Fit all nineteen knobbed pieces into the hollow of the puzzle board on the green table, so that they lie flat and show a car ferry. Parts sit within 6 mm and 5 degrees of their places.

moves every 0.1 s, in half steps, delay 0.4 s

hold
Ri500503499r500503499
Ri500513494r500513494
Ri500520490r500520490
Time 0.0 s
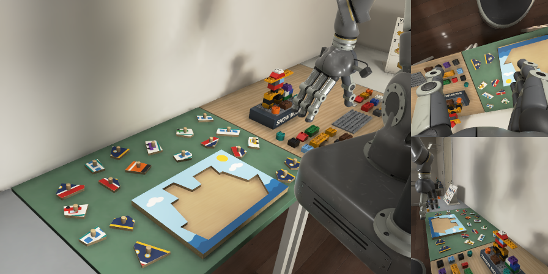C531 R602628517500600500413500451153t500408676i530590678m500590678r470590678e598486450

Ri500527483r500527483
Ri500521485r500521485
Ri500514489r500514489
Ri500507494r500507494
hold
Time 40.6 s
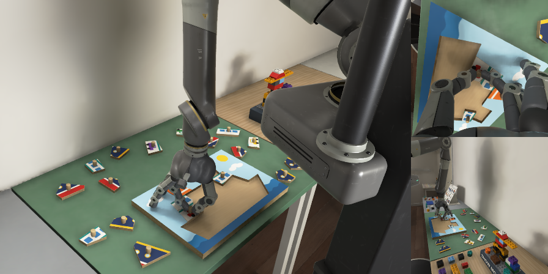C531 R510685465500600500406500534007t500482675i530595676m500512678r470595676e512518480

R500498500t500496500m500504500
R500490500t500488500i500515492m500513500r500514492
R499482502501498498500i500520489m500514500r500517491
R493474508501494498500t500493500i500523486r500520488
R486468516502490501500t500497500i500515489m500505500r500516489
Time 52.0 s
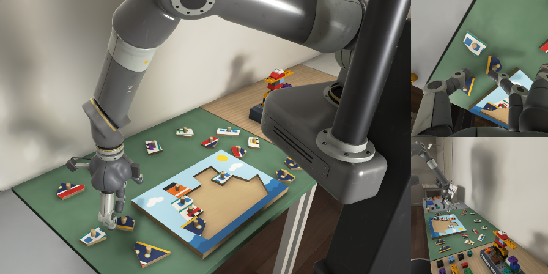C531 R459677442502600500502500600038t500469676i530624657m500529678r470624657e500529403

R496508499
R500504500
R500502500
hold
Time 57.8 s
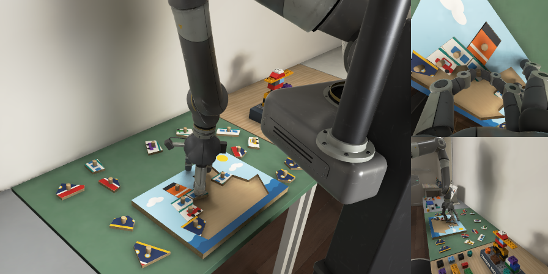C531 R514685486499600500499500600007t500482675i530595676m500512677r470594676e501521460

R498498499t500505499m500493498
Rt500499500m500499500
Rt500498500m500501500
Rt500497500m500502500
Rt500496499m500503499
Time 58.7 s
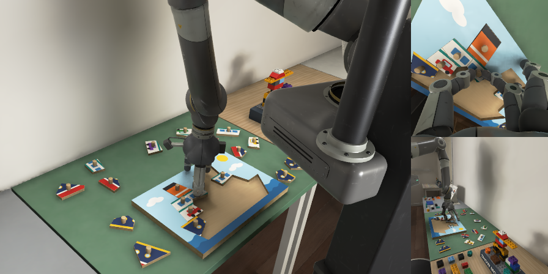C531 R514684486499600500499500600012t500479675i530595676m500515678r470594676e501521460

R499468523500484500500i500514490r500514489
R496472543501470498500t500499500i500511492r500511492e532468542
R491478564501456498500i500506495r500507495e528482547
R488488591500440500500e518502542
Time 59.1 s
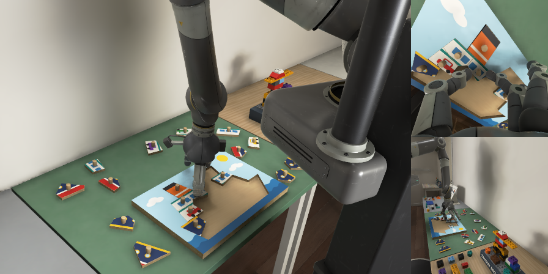C531 R514682486499600500498500600034t500470676i530611667m500527678r470611668e504517461

R487496607498428499500i500502498r500501499
R485500615500422500500
R484500617500420500500
R486500616500420500500
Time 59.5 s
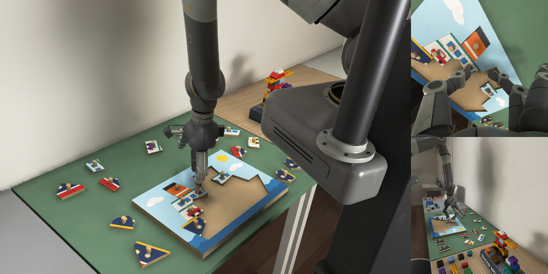C531 R512676498500600500471499596037t500469676i530623659m500529678r470624657e509513470

R486500616502420501500r500502498e521530558
R485500615502422501500e523534558
R485500615502422501500e528536560
R485498615501422503500r500503497e533540564
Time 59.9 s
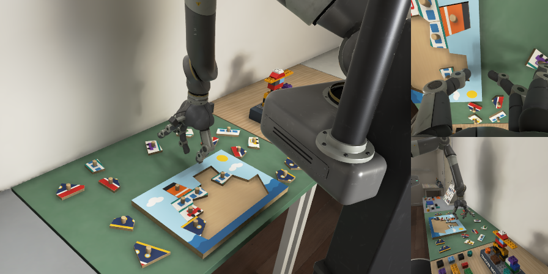C531 R509676523500600499421500562038t500469676i530622659m500529678r470623659e512519482

R485500613501424503500
R487504601502432501500
R488510585502442501500
R492516563502458501500
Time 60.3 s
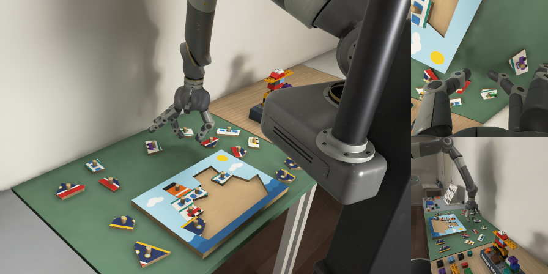C531 R505676549500600500400500505038t500469676i530622659m500529678r470623659e518528495

R494520542502472501500
R496518524501484503500
R498514512501492503500
R499510504
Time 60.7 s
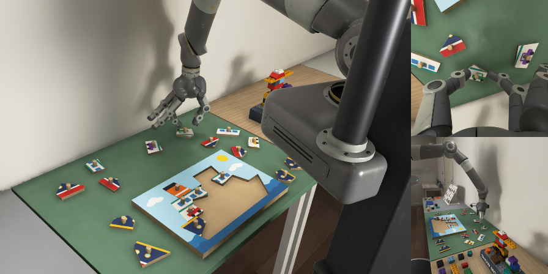C531 R503677570500600499410500457038t500469676i530622659m500529678r470622659e525539506

hold
R501502498500500500500
hold
R500500500
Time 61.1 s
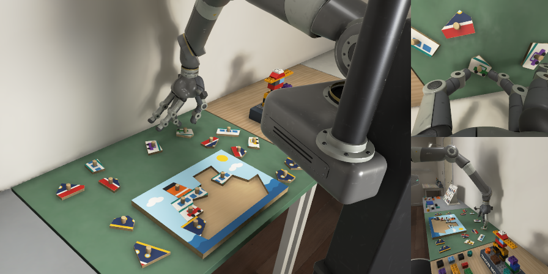C531 R502681575500600500415500447038t500469676i530622659m500529678r470622659e527544508

hold
R500502500t500504500i500502498m500496500r500502498
R500510500t500505500
R497518501t500505500m500495500
R497522501t500505500m500495500
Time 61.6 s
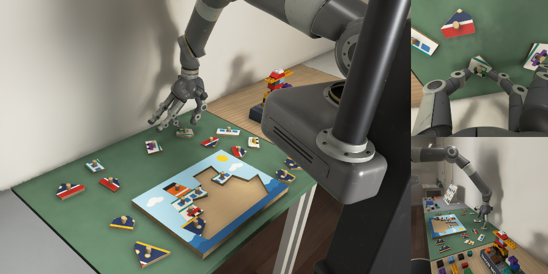C531 R502682575500600500415499447038t500469676i530622659m500529678r470622659e527544508

R499520502t500505500m500495500
R500514500t500505500m500495500
R500508500t500505500m500495500
R500504500t500505500m500495500
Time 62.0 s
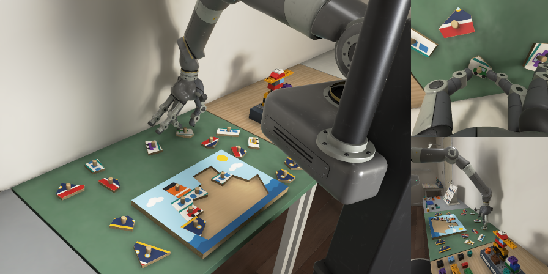C531 R501684575500600500415499447029t500473676i530622660m500525678r470621660e527547509

Rt500505500m500495500
Rt500505500m500495500
Rt500505500m500495500
Rt500501499m500498499
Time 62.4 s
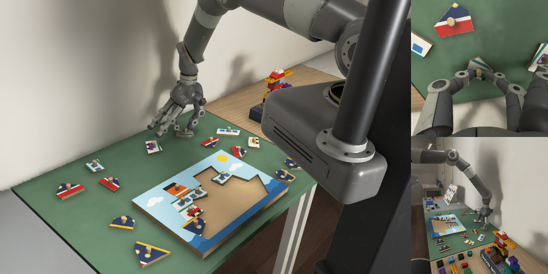C531 R501687575500600500415500447017t500479676i530622660m500519678r470621660e527549509

Rt500504498i500501499m500493497r500501499
R500494500t500507496i500497502m500487494r500497502
R501486498t500509496i500493505m500486494r500493505
R503474492500506500500i500493506r500493505
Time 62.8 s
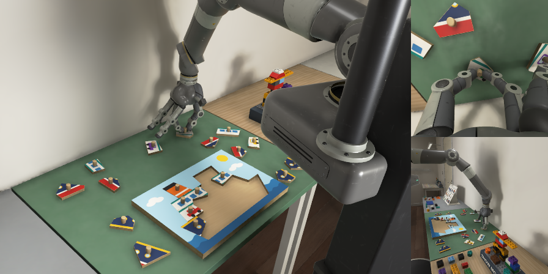C531 R501687575500600500415500447010t500483676i530622660m500515679r470621660e527549509

R504468482500512500500t500508497i500496503r500496503
R506464462500526500500i500498501r500499501e480448472
R511462442501542498500i500498502
R515466418501556498500i500496502r500501499
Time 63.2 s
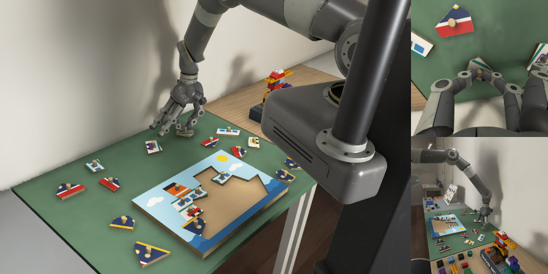C531 R502684574499600500414499448007t500484675i530611668m500514677r470610669e527546509

R519474401498568499500
R524486392498576499500i500499501
R523496387498580499500r500497502e466458438
R522500383498582499500r500495503
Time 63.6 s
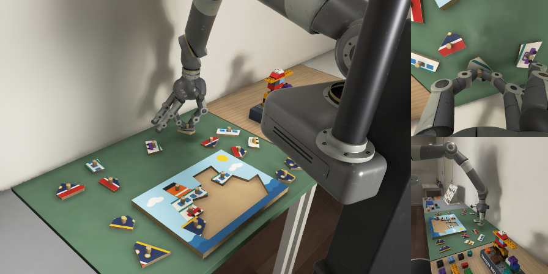C531 R504677562500600501403500476007t500484675i530609670m500514677r470608670e522532500

R522500383498582499500
R524500384498582499500
R524502386498580499500e479474444
R522502385498580499500m500486494r500498501e483476450
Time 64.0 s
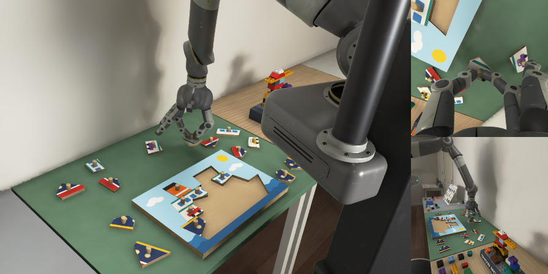C531 R509675537499600501407499537007t500484675i530605672m500514677r470606671e515520487

R521500387498580499500
R521500399498570499500
R519500413498560499500r500498501e494488468
R514502420498556499500e479496449
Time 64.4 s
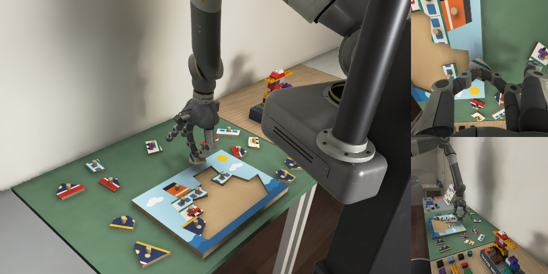C531 R514675511499600501447499585007t500484675i530606672m500514677r470603673e512513476

R515504418500556500500e467508430
R515506423500554500500e467512430
R513512441498542499500e473516449
R509516461498528499500r500498501e481520468
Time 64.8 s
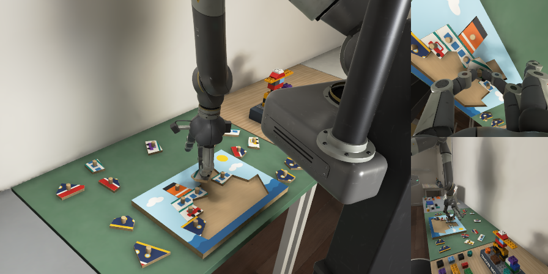C531 R518675491500600500494500600007t500484675i530606672m500514677r470601674e510510468

R506518477500516500500e485520482
R502516488499508502500
R501514496
R500512500
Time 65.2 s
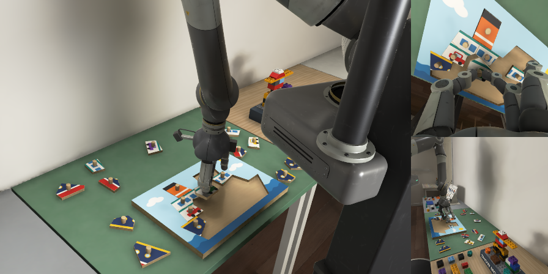C531 R521677478500600500527500596007t500484675i530606672m500514677r470600674e504513455

R498506499500500500500
R501502498
hold
hold
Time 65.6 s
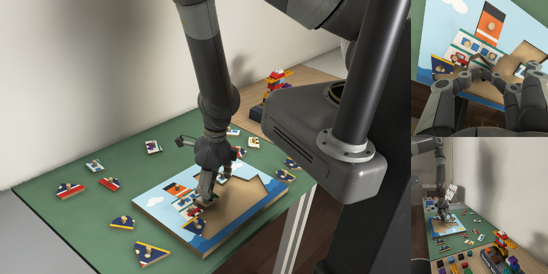C531 R521681476500600500530500595007t500484675i530606672m500514677r470599675e501517454

R499502502
R499504502
R500506500500498500500
R500510500
R500512500
